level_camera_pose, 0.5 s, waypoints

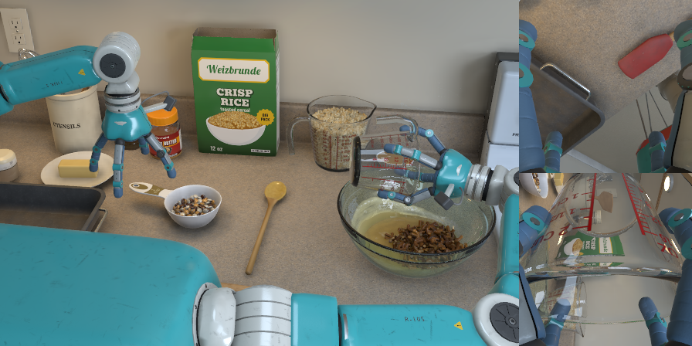R 225 600 998, -89 -4 46, 36 -67 65, 105, tips 0 -62 123, 60 0 124, 0 57 122, -59 0 121. L -239 627 1026, 0 100 0, 99 0 -17, 126, tips 0 73 123, 73 0 123, 0 -73 123, -73 0 123. Camera 811, -1 53 85, 100 2 0
R556650500411496546536433565105t500500500i500500500m500500500r500500500 L440657507500600500599500483126t500500500i500500500m500500500r500500500

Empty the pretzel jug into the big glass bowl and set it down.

R553648503429555544483426565090t500543494i442500483m500446486r556500487
